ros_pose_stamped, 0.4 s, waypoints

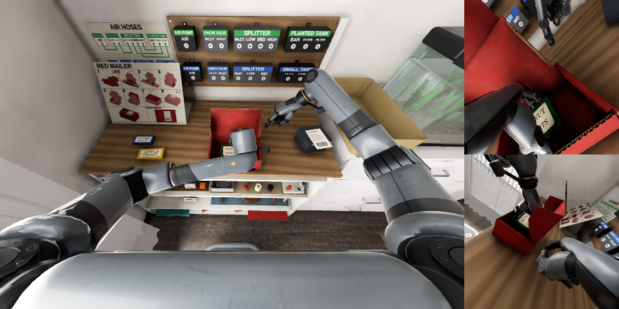R 641 -221 915, -1 0 -100, 9 100 -1, 0, tips 35 77 95, 30 110 121, 6 40 65, -13 38 59. L 538 -24 856, -1 16 -99, -100 0 1, 71, tips 16 -4 124, 28 -92 125, 6 -90 125, -16 -90 121. Base. Head 0 55. Camera 122 0 1423, 57 0 -82, 0 -100 0
right_pose: {position: {x: 0.6407, y: -0.2210, z: 0.9153}, orientation: {x: -0.046, y: -0.999, z: 0.002, w: 0.002}}
right_gripper: {position: 0.0000}
right_thumb: {thumb_x: 0.0351, thumb_y: 0.0769, thumb_z: 0.0946}
right_index: {index_x: 0.0295, index_y: 0.1099, index_z: 0.1207}
right_middle: {middle_x: 0.0056, middle_y: 0.0402, middle_z: 0.0648}
right_ring: {ring_x: -0.0130, ring_y: 0.0376, ring_z: 0.0594}
left_pose: {position: {x: 0.5378, y: -0.0239, z: 0.8564}, orientation: {x: -0.704, y: 0.706, z: 0.061, w: 0.052}}
left_gripper: {position: 0.0707}
left_thumb: {thumb_x: 0.0160, thumb_y: -0.0038, thumb_z: 0.1236}
left_index: {index_x: 0.0276, index_y: -0.0916, index_z: 0.1252}
left_middle: {middle_x: 0.0056, middle_y: -0.0904, middle_z: 0.1246}
left_ring: {ring_x: -0.0164, ring_y: -0.0900, ring_z: 0.1211}
base: {forward: 0.0000, left: 0.0000, turn_left: 0.000}
head: {pan: -0.002, tilt: 0.961}

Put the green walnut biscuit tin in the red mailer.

right_pose: {position: {x: 0.6407, y: -0.2208, z: 0.9154}, orientation: {x: -0.046, y: -0.999, z: 0.002, w: 0.003}}
right_thumb: {thumb_x: 0.0356, thumb_y: 0.0772, thumb_z: 0.0944}
right_index: {index_x: 0.0296, index_y: 0.1095, index_z: 0.1206}
right_middle: {middle_x: 0.0056, middle_y: 0.0401, middle_z: 0.0645}
right_ring: {ring_x: -0.0135, ring_y: 0.0377, ring_z: 0.0596}
left_pose: {position: {x: 0.5376, y: -0.0232, z: 0.8162}, orientation: {x: -0.703, y: 0.707, z: 0.058, w: 0.052}}
left_gripper: {position: 0.0556}
left_thumb: {thumb_x: 0.0160, thumb_y: -0.0168, thumb_z: 0.1236}
left_index: {index_x: 0.0286, index_y: -0.0883, index_z: 0.1250}
left_middle: {middle_x: 0.0056, middle_y: -0.0843, middle_z: 0.1246}
left_ring: {ring_x: -0.0163, ring_y: -0.0865, ring_z: 0.1212}
